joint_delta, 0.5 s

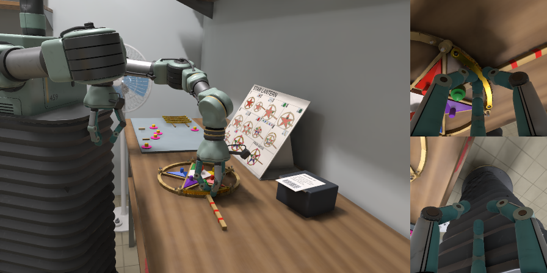R joints 99 19 -85 143 -113 107 62, 267 -62 148, 0 0 -100, -89 -46 0, 31, tips 0 -24 147, 20 12 146, -21 12 146. L joints 89 5 -104 65 -109 84 -26, 580 -27 21, 4 -10 -99, 48 -87 10, 5, tips 0 15 146, 6 -6 143, -7 -6 143. Torso joints 309. Base. Camera 698 -838 418, -17 94 -28, 98 19 6

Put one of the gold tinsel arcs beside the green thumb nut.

Ri500500500m500500500 L504501501503502503500527t500510500i516494504m485493504 B500500500
